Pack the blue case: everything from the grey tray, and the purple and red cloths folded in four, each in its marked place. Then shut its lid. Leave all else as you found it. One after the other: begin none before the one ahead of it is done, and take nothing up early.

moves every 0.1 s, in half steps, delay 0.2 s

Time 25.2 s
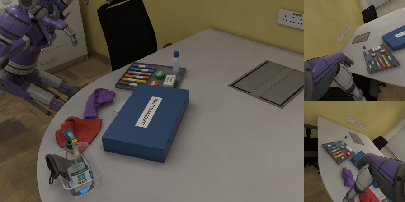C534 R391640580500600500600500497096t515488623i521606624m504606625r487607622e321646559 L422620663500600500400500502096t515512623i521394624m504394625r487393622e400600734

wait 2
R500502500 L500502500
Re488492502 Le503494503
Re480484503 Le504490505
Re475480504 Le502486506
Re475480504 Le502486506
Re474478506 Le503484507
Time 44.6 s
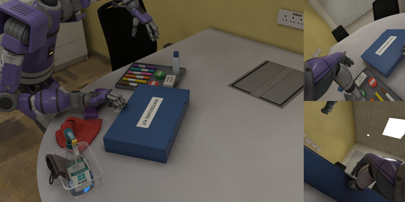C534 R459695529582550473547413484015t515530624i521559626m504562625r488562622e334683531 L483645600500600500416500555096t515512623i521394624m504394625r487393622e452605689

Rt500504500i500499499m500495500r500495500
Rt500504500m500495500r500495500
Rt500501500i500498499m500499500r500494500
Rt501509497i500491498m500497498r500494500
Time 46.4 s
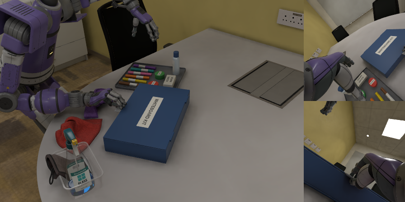C534 R459694528583549473546413485003t516536624i523553625m505555625r488552622e334683531 L483645600500600500416500555096t515512623i521394624m504394625r487393622e452605689

hold
hold
hold
hold
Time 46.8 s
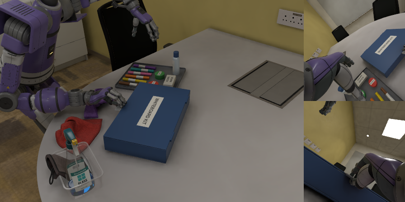C534 R459692528583549473547413485002t516536624i523553625m505554625r488552622e334683532 L483645600500600500416500555096t515512623i521394624m504394625r487393622e452605689

L495502497497498503500
L487504490492496509500
L478506482485494517500
L472508474479490525500
L463508466472484532500e500504500
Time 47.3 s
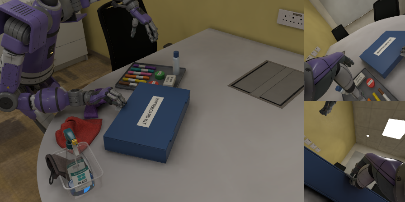C534 R459692528583549473547413485002t516536624i523553625m505554625r488552622e334683532 L481646599496600496415498553096t515512623i521394624m504394625r487393622e452606689

L453508461467480542500e498504501
L447504456463476550500e498510501
L440498451461470560500e500514500
L439488446460466568500e500510503
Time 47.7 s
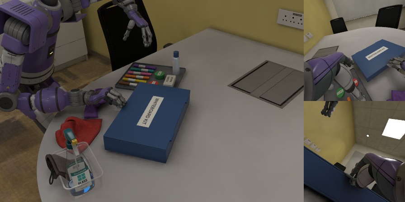C534 R459692528583549473547413485002t516536624i523553625m505554625r488552622e334683532 L472647590473593474411486544096t515512623i521394624m504394625r487393622e452607689

Rm500496498r501495498 L440478448459462577500e498514501
L446468448459456587500e496516508
L453460451461452595500e496518508
L467452455464448606500e497516503
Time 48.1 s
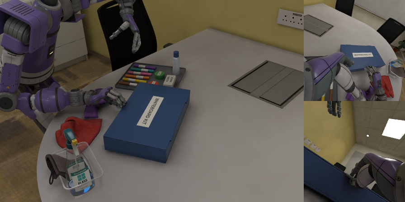C534 R459692528583549473547413485002t516536624i523553625m505554625r488552622e334683532 L458643578445558440418452530096t515512623i521394624m504394625r487393622e452610689

L480450459466446614500e497518503
L495448465469446625500e497518503
L512452473473446629500
L526462482477448634500
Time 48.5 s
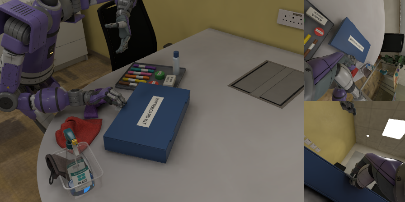C534 R459692528583549473547413485002t516536624i523553625m505554624r488552622e334683532 L453631567454494411464410525096t515512623i521394624m504394625r487393622e451613689

R496500501 L537476486477450641500
L547494491480452642500
L549514494481454643500
L548536500482452647500
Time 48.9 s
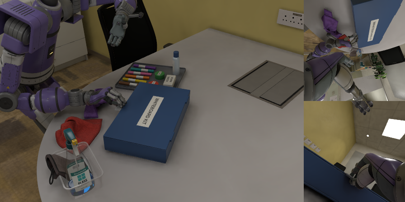C534 R459692528583549473547413485002t516536624i523553625m505554624r488552622e334683532 L462622563516461409543420542096t515512623i521394624m504394625r487393622e451617690

L545558505483454645500
L537574511483454639500e499528496
L527586514485452632500e502522493
L515594519488450625500e502520490
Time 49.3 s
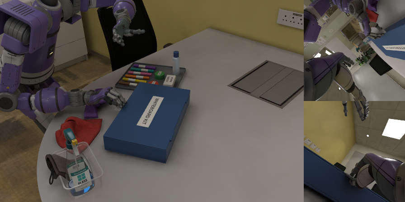C534 R459692528583549473547413485002t516536624i523553625m505554624r488552622e334683532 L474633564570499429571496570096t515512623i521394624m504394625r487393622e451622689

L506600523490450618500e501522492
L497596528491450604500e501518494
L490588529494454589500e499518493
L483584529497456582500e499516496
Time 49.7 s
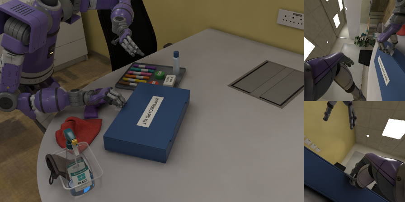C534 R459692528583549473547413485002t516536624i523553625m505554624r488552622e334683532 L477655569566558452520548586096t515512623i521394624m504394625r487393622e451627687

Rt503524490r500494497 L478572527499460570500e499514496
L477562526501464556500e501512494
L479550522502470544500
L484538518502476534500
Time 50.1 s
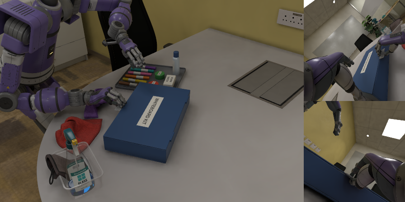C534 R459692528583549473547413485002t516536624i523553625m505554624r488551622e334683532 L472673575537587467466546582096t515512623i521394624m504394625r487393622e451630686

L487524513502484524500
L491512508502492512500
Rr502493497
hold
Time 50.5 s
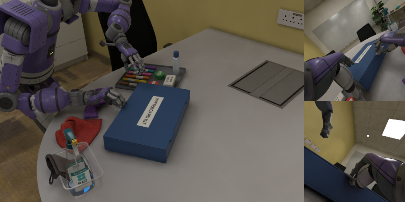C534 R459692528583549473547413485002t516536624i523553625m505554624r487551622e334683532 L468680579521594472444534575096t515512623i521394624m504394625r487393622e451633686

L500500500
hold
L500500500t501500500i500499500
Lt520488503i501493497m500496500r500499500
Lt550458495i502483492m500486497r499491497
Lt559429477i504468479m500466488r498484494
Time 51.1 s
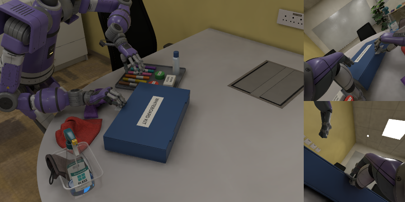C534 R459692528583549473547413485002t516536624i523553625m505554624r488551622e334683532 L468681579521594473444534575096t515512623i521394624m504394625r487393622e451633686

Lt535411458i505470478m500466485r496470483
Lt495421455m500471482
Lt478451471r497485488
Lt482480489m501492492r499495495
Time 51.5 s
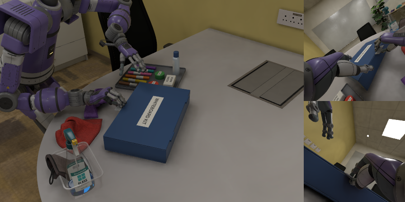C534 R459692528583549473547413485002t516536624i523553625m505554624r488551622e334683532 L468681579521594473444534575066t579446604i525368609m504363616r485375615e451633686

Lt493497501i501501501m501508507r499500500
Lt494507510i502512509m500554523r502531517
Lt488514516i502521515m500600501r505583509
Lt479519515i502519513m501597452r507598467
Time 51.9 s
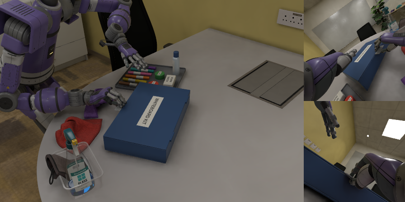C534 R459692528583549473547413485002t516536624i523553625m505554624r488551622e334683532 L468681579521594473444534575028t559399576i527362603m505350605r483360603e451633686

Lt480517511i501512507r505568441
Lt485508502i501504501m501514461
Lt494504500i500502500
Lt499502500i500501500m500499494r500500494
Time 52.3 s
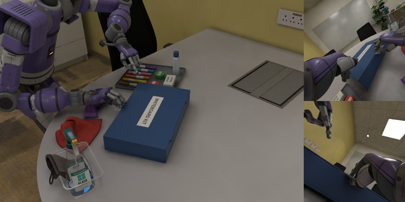C534 R459692528583549473547413485002t516536624i523553625m505554624r488551622e334683532 L468681579521594473444534575000t539417594i529387621m506460578r490462582e451633686

Rt502529487i497482492m500495498r501493496 L497502500r500498496
Rt503536482i497478489m500493497r501492495 L491508495496496498500t500502500
R498500501t504537480m500493496 L482520487493494495500t500501499r500499498
R497502500i500480490 L471532477491492492500
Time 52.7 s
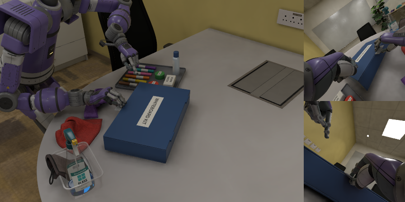C534 R459692528583549473547413485002t516536624i522553625m505554624r488551622e334683532 L468681579521594473444534575000t533421595i528393624m506460565r490463561e451633686

R497506500r500493496 L463540473488488489500e491566469
R497506500m500492496 L459544471486486488500t499500500e484574464
R497506500r501493496 L461544470486488488500
R499506498 L461546470487488487500
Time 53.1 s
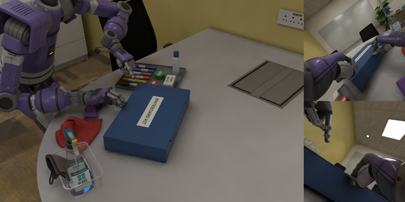C534 R459693529583548473546413485002t515537623i520552625m505554624r488551621e334683531 L463687575527591469441542569000t533422594i528393624m506460564r490462559e450643681

R499506498 L463544470487488487500
R499508498 L475548469491492492500
Rr500494497 L485552466495494494500e483544460
R502506499 L498552466e492530461
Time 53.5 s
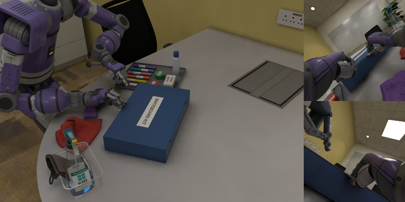C534 R459693529583548473546412486002t515537623i520553625m504554624r489551620e334683531 L455696569538585463440553559000t532422594i528393624m506460564r490462559e444659674

R502508499 L505552468e495524465
L511542476
R503506497 L514526486
L511512491
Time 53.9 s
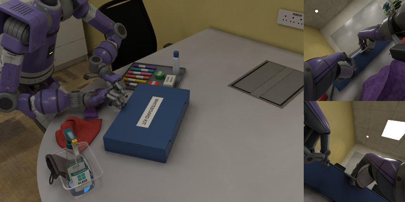C534 R458694529583548472546412486002t515536623i520552625m504554624r488551620e334683530 L454707561541583462440556557000t532422594i528393624m506460564r490462559e441666665

hold
hold
hold
R503506497 L507502499
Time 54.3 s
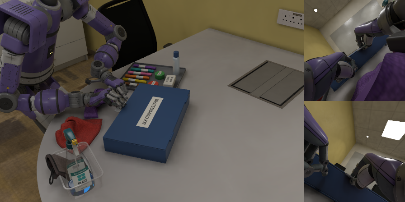C534 R458694529583548472545412486002t515536623i520552625m504554624r488551620e334683530 L456710559541583462440556557000t532422594i528393624m506460564r490462559e441668663

L517502496
L519500495
L516498495i500497498
L512500496i500495497
Li500494497
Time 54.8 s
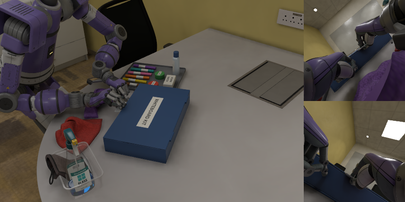C534 R459694529584548472545412486002t515536623i520552625m504554624r488551620e335683530 L458710559541583462440556557000t532422594i529395624m506460564r490462559e442667663

Li499493496
Li499493495
Li499492494
Li499492494
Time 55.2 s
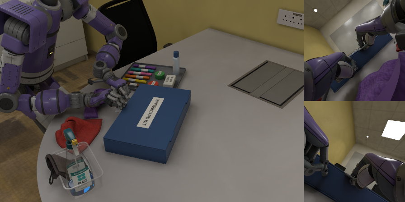C534 R459695528583548472545412486002t516536623i520552625m504554624r488551620e335683530 L459710559541583462440556557000t532422594i529396625m506460564r490462559e442667663

Li499491494
L507498499i499493495
Rt503536481 L509498498i499493496
L510498497
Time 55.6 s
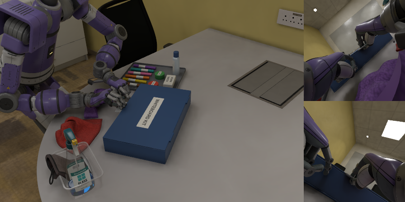C534 R459695529583548472545412486002t516536623i520553625m504554624r488551620e335683530 L459711558541583462440556557000t532422594i529393620m506460564r490462559e442667663

L510498497i498491499
Li498492499
L512498498i498491498
Li498491498
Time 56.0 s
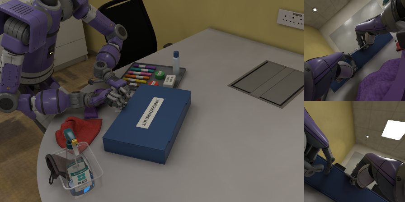C534 R459695529583548472545412486002t516536623i520553625m504554624r488551620e335683530 L459711558541583462440556557000t532422594i529393619m506460564r490462559e442667663

R496500501
R496496501 Li498492498
R496490501
R496486501 Li498493498
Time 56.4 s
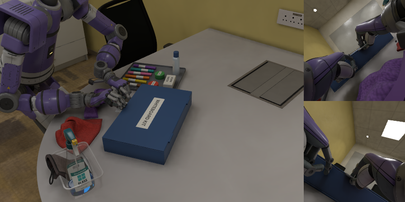C534 R459695528583548472545412486002t516536623i520553625m504554624r488551620e335683530 L459710558541583461440556557000t532422594i529393621m506460564r490462559e442667663

R496484501 Li497493498
R494482502e488500523 Li497493498
R493484503e486498521 Li497493498
Rt502536480r501495498e488498514
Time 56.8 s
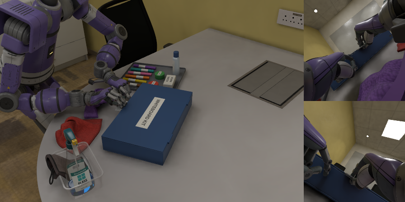C534 R460692528583548472546412485002t516536623i520552625m504554624r488551620e335683532 L459710558541582461441557557000t532422594i529390620m506460564r490462559e442667663

Li497494498
Li497495499
Li497496499
R493496503503498503500 L510506497i497495498
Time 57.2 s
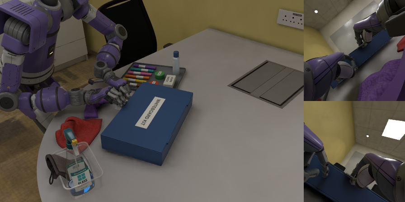C534 R460691528583549472546413485001t516537623i520553625m504554624r488551620e335684533 L459710558542582460441557557000t532422594i529387620m506460564r490462559e442667663

L509510495i497497498
L511514494
L511514494i497496498
L510514497i496497499
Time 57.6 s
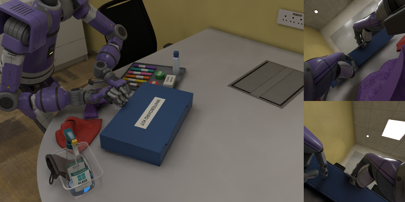C534 R460691528583549472546413485001t516537623i520553625m504554624r488551620e335683533 L459711558542582460441557557000t532422594i529386621m506460564r490462559e442667663

L510514497i496498499
L509514495i496498499
L511514494
Rt501536480i499479489r501497499 Li496500500
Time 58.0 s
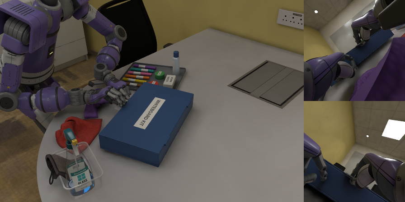C534 R460691528583549472546413485001t516537623i520552625m504553624r488551620e335683533 L459713557542582460441558557000t532422594i529386620m506460564r490462559e441668662

L510508497
Li498500499
hold
hold
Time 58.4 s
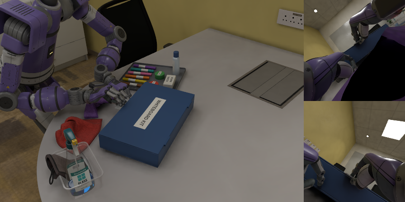C534 R459690529583549472546413485001t513537623i521552625m504553624r488551620e334683533 L460714557542582461441557557000t532422594i527389621m506460564r490462559e441669661

L493492508i501500500
L483482514i501499500
R500502500t506537480i498481490r500498499 L474470518498500501500i502500501
R497504500 L471458518496500498500
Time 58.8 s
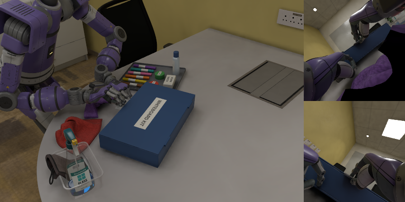C534 R459690529583549473546413485001t513536623i522551625m504553624r489550620e334683533 L460714557541583462440556557000t532422594i526389620m506460564r490462559e441669661

R497508500 L483446511495500494500i501501501e501490514
R496510501 L496440498491500492500i501501500e508490504
R496508501 L507438489490500490500e512492498
R494508499 L512442486490498490500e511496494
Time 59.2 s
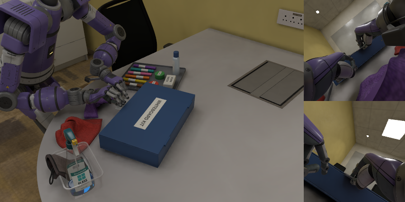C534 R459691529583549473546413485001t513536623i520551625m504553624r488550620e333683533 L455706560543581460441558555000t532422594i528389621m506460564r490462559e440667666

R494508499 L517446479490498490500e513494484
R493510501 L523450471490500490500
R493508501 L529458466491500489500
R493508501t507537480i499481491r500498499 L532462464492500491500
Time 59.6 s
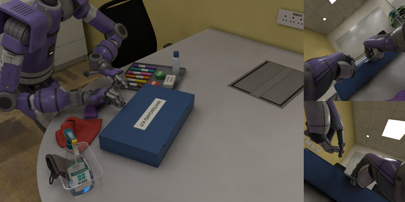C534 R458693529583549473546413485001t513536623i520552625m504553624r488551620e333683532 L457693557548575455444566550000t532422594i529390621m506460564r490462559e442666664

R494506502 L527470470494500492500
R494506502 L519476479
L510488490497500497500
Rt507538479i497480489
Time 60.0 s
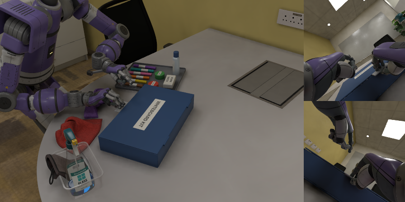C534 R457694529583548473546413485002t513536623i522552625m504554624r488551620e333682531 L464685550553569451449572547000t532422594i529390621m506460564r490462559e445665659

hold
L498500501
hold
hold
Lt500502502i499500500
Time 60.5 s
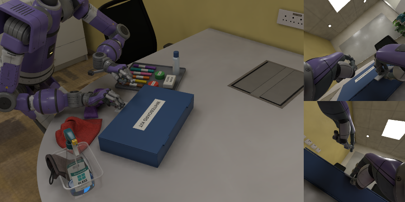C534 R457694529583548473546413485002t514536623i521552625m504554624r488551620e333682530 L465683549554568450450573546000t532422594i529390621m506460564r490462559e446665658

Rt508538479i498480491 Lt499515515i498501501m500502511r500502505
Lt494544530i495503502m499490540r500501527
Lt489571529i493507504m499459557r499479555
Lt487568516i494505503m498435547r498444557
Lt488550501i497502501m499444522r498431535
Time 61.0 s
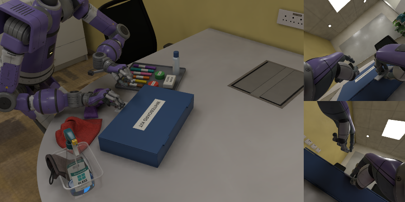C534 R457694529583548473546413485002t514536623i521552625m504554624r488551620e333682530 L465683549554568450450573546007t530447617i525392623m506459591r490466575e446665658

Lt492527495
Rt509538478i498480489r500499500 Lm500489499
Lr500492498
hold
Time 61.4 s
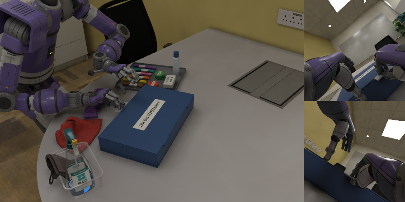C534 R457694529583548473546413485002t514536624i521552625m504554624r488551620e333682530 L465683549554568450450573546096t516509624i521397625m504397626r488398623e446665658

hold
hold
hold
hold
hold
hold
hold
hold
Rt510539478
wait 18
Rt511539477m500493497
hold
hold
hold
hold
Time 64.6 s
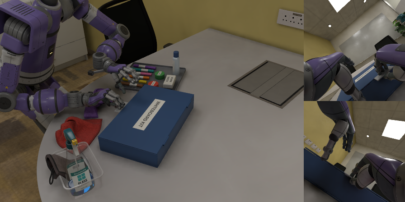C534 R457694529583549473546413485002t515536624i522552625m504554624r488551620e333682530 L465683549554568450450573546096t515512623i521396625m504394625r488393622e446665658

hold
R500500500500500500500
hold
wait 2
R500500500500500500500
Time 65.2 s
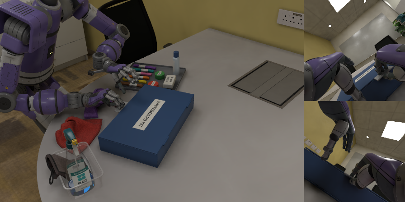C534 R457694529584547473545412486001t515536623i522552625m504554624r488551620e333682529 L465683549554568450450573546096t515512623i521396625m504394625r488393622e446665658

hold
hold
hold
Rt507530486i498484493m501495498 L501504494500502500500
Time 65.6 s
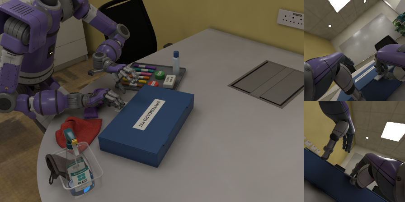C534 R457694529585546473544411487001t516536623i522552625m504553624r488551620e334682528 L465683549554568450450573546096t515512623i521396625m504394625r488393622e446665658

Rt503511496i499495498m500498499 L502508486501504502500
R498502501502502506500t500499500i501500500m500501500r500501500 L504512476501508502500
R498504501505502509500i502501500m500502500r500502500 L505514471501510502500
R498502501504498505500t500500499i501502500m500503500r500503500 L502516468503512503500
R500504500503494500500i500501500m500501500r500501500 L504516466503512503500
